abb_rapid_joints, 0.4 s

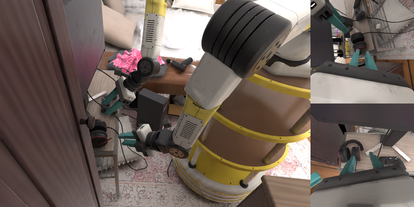R joints -9 84 19 91 34 -41 124, 685 129 141, 63 13 -77, 34 -93 12, 51. L joints 42 79 1 101 115 50 -105, 595 276 119, 71 -41 -57, -47 33 -82, 22. Camera 533 724 734, -7 -73 -68, -99 -1 10
T_ROB_R: MoveAbsJ [-9.3,83.9,19.2,90.5,33.7,-41.1,124.2], vmax, fine, tool0;
T_ROB_R: g_MoveTo 51.4;
T_ROB_L: MoveAbsJ [41.9,79.4,1.4,100.7,115.4,50.1,-104.7], vmax, fine, tool0;
T_ROB_L: g_MoveTo 21.8;

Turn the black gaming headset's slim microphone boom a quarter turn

T_ROB_R: MoveAbsJ [-6.3,94.2,24.5,85.6,17.9,-52.1,136.4], vmax, fine, tool0;
T_ROB_L: MoveAbsJ [39.4,81.2,1.5,97.7,117.1,48.0,-105.6], vmax, fine, tool0;
